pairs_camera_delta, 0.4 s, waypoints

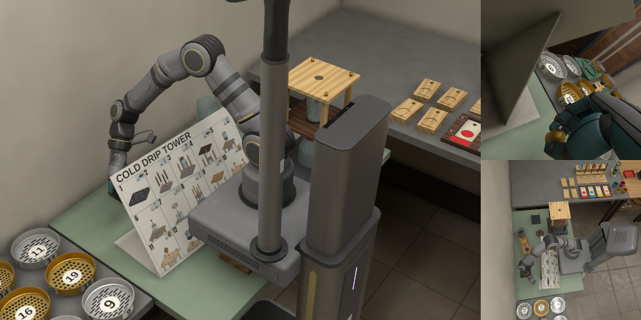R -329 84 1674, 0 78 63, -29 60 -74, 12, tips 13 27 104, 20 51 105, 4 52 104. Base. Camera 1237, -1 -77 -63

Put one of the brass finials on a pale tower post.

position x=+35 y=-97 z=-52 rotation rx=-0.2 ry=+9.1 rz=+7.1 grip=-11 thumb thumb_x=+1 thumb_y=+9 thumb_z=-3 index index_x=-2 index_y=-5 index_z=-2 middle middle_x=+1 middle_y=-4 middle_z=-2 | base forward=+0 left=+0 turn_left=+0.0
